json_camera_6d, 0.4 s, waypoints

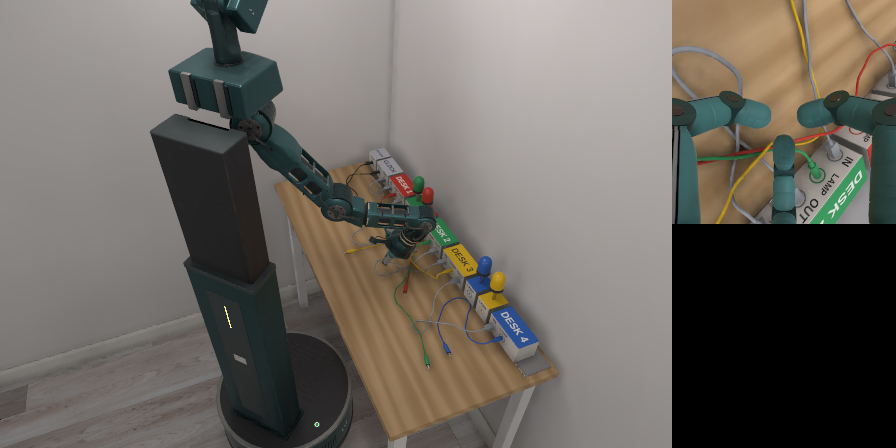R 190 84 1710, -13 18 97, 58 -78 22, 24, tips 0 -20 137, 18 10 137, -17 10 137. Base. Camera 1287, -4 -74 -67
{"arm": {"position": [0.190, 0.084, 1.710], "rotation": [-0.803, -0.596, 0.009, 0.583, -0.781, 0.224], "gripper": 0.024, "thumb": [0.000, -0.020, 0.137], "index": [0.018, 0.010, 0.137], "middle": [-0.017, 0.010, 0.137]}, "base": [0.000, 0.000, 0.000]}

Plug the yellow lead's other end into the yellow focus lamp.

{"arm": {"position": [0.157, 0.066, 1.734], "rotation": [-0.910, -0.349, -0.224, 0.236, -0.880, 0.412], "gripper": 0.024, "thumb": [0.000, -0.020, 0.137], "index": [0.017, 0.010, 0.137], "middle": [-0.018, 0.010, 0.137]}, "base": [0.000, 0.000, -0.001]}
